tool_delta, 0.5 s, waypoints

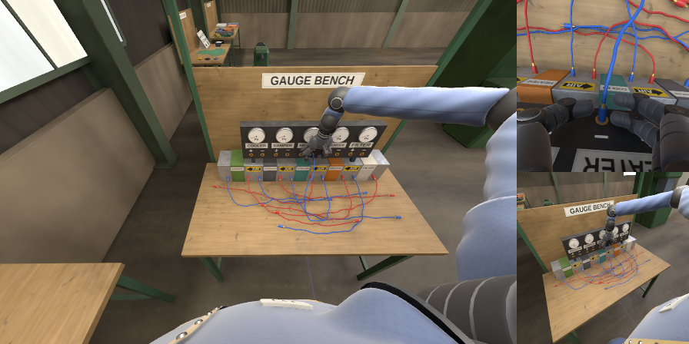R 301 648 702, 0 98 18, -100 0 -3, 24, tips 0 -24 159, 15 23 160, -15 22 160. Base. Camera 883, 0 74 68, 100 0 0

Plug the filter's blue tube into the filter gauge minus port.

R517501464499500498498t500501500i500500500m500500500 B500500500
